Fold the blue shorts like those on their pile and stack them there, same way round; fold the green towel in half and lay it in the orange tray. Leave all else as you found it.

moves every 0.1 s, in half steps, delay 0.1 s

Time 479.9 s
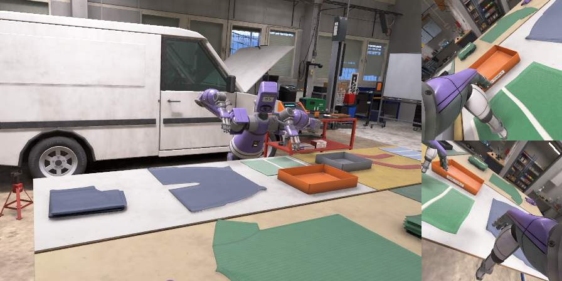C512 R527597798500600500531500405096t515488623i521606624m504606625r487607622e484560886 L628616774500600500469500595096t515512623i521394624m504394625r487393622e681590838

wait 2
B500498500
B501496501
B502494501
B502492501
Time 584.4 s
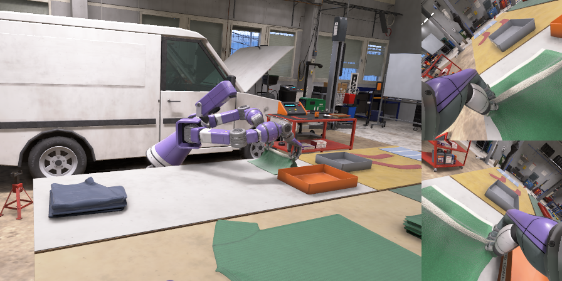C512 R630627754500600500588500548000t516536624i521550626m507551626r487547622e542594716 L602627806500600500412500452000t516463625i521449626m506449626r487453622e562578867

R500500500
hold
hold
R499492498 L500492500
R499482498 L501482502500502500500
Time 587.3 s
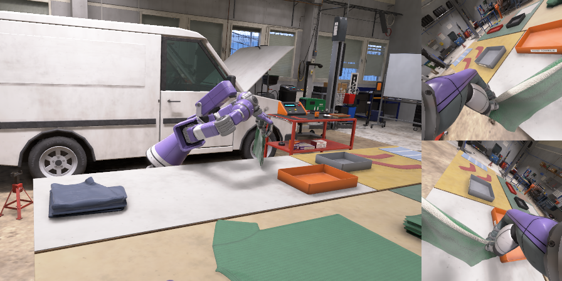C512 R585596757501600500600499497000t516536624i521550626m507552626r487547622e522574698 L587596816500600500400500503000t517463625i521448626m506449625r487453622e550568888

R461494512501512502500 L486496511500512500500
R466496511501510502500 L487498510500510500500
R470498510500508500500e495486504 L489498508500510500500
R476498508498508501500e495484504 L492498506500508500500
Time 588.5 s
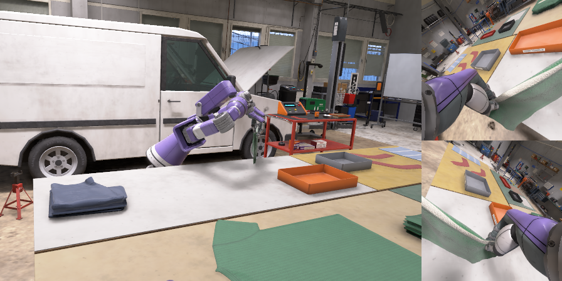C512 R574595761500600500599500486000t516536624i521550626m507552626r487547622e520570699 L583595819500600500401500514000t517463625i521448626m506449625r487453622e548570894

B508510488
B510513484
B513517479
B515520475
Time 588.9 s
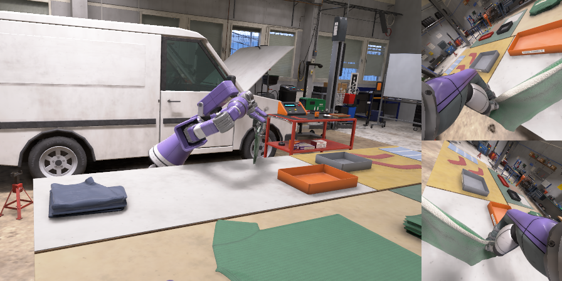C512 R576595760500600500598500482000t516536624i521550626m507552626r487547622e520570700 L587594818500600500402500518000t517463625i521448626m506449625r487453622e554570894

L501502502 B517522472
Lm499512493 B520525468
B522527465
B523530462
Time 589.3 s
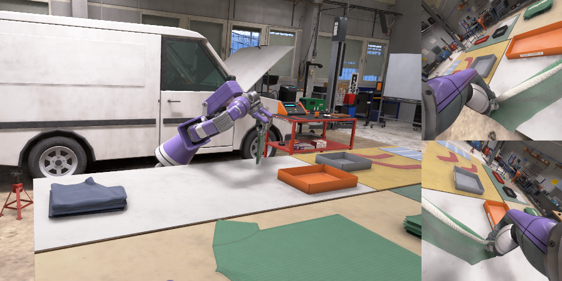C512 R581595758500600500596500473000t516536624i521550626m507552626r487547622e519570703 L597595815501600500404500526000t517463625i521448626m503451625r487453622e569570894

Li497529485 B525532460
B527534456
B528535454
B530537452
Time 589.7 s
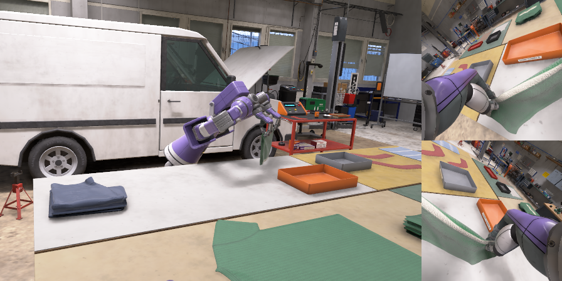C512 R587595756500600500592500462000t515536624i521550626m507552626r487547622e519570708 L610595810500600500407500538000t517463625i521448626m502453624r487453622e591570892

B531538451
B531539450
B531539450
B532539449
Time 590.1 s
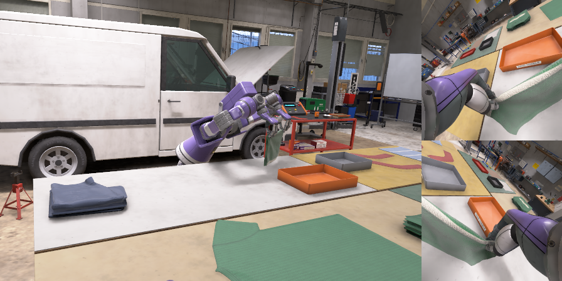C512 R594595751500600500586500449000t515536624i521550626m507552626r487547622e520570714 L624595802500600500414500551000t517463625i521448626m502453624r487453622e617570885

B531538451
B531538450
B531538451
B530538451
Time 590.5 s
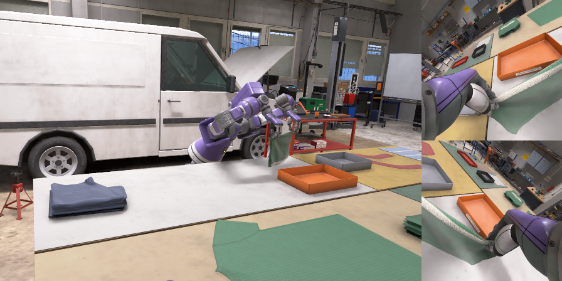C512 R600595746500600500578500437000t515536624i521550626m507552626r487547622e521570720 L637595791500600500422500563000t518463625i521448626m502453624r487453622e642570875

B529536454
B527534457
L497498500500502500500 B526532458
B524530461
